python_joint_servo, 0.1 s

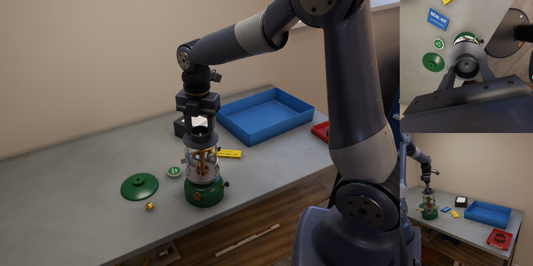R joints 24 28 85 0 67 -111, 462 -182 249, 0 0 -100, -100 6 0, 54. Torso joints 543. Base. Camera 232 449 710, 28 -77 -57, -95 -31 -6
arm.servo_j([0.425, 0.491, 1.490, -0.001, 1.162, -1.934])
arm.gripper.move(0.054)
torso.move(0.543)
base.move(0.000, 0.000, 0.000)

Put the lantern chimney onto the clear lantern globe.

arm.servo_j([0.426, 0.512, 1.513, -0.001, 1.117, -1.935])
arm.gripper.move(0.049)
